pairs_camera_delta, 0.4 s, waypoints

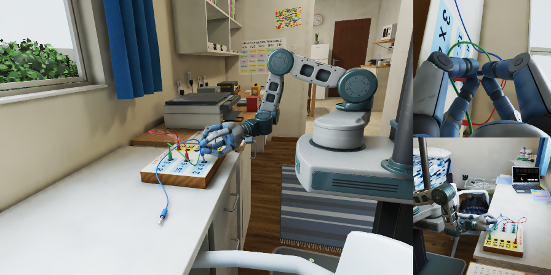R -12 28 852, -90 31 -30, -41 -83 38, 12, tips 0 -19 157, 13 0 154, 0 12 154, -19 0 157. Base. Camera 1140, -5 -95 -30

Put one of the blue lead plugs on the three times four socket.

position x=+1 y=+6 z=+2 grip=-11 thumb thumb_x=+0 thumb_y=+4 thumb_z=-2 index index_x=+0 index_y=+0 index_z=+0 middle middle_x=+0 middle_y=+0 middle_z=+0 ring ring_x=+7 ring_y=+0 ring_z=-3 | base forward=+0 left=+0 turn_left=+0.0
